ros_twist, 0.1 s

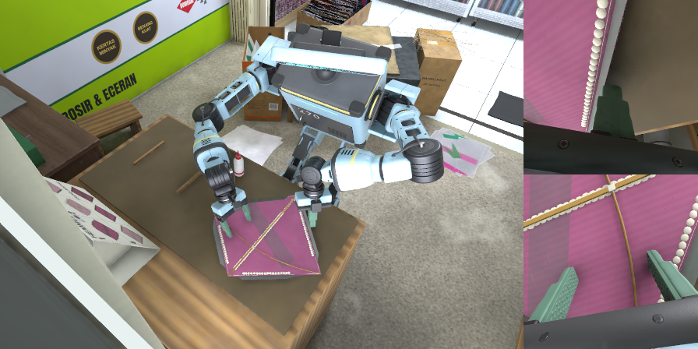R 637 -40 24, 9 38 -92, 98 -22 0, 80. L 498 169 32, 22 21 -95, -66 75 1, 0. Base. Camera 1151 362 1034, -56 -34 -75, -53 85 1

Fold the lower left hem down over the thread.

right_twist: {linear: {x: 0.000, y: 0.000, z: 0.000}, angular: {x: 0.00, y: 0.00, z: 0.00}}
right_gripper: {position: 0.080}
left_twist: {linear: {x: 0.031, y: -0.035, z: -0.004}, angular: {x: 0.00, y: 0.00, z: 0.00}}
left_gripper: {position: 0.000}
cmd_vel: {linear: {x: 0.000, y: 0.000}, angular: {z: 0.00}}
